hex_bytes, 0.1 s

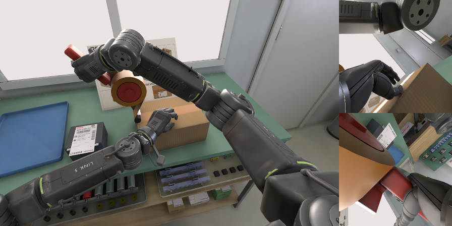R -251 225 466, -55 17 82, -68 47 -56, 16, tips -15 -4 98, 18 24 66, 4 25 66, -7 23 65, -16 27 67. L 13 405 417, 45 61 65, -35 79 -50, 11, tips 14 -29 102, 18 -52 105, 3 -53 105, -11 -53 102, -23 -55 92. Base. Head -26 41. Camera 1346, 0 66 75, 100 0 0

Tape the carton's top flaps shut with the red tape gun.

80E7F97FA7EF861741D8380080080080080080080080080080080080080080080080080080080080080078F800800800800800800800800800800800800800800800800800800800800
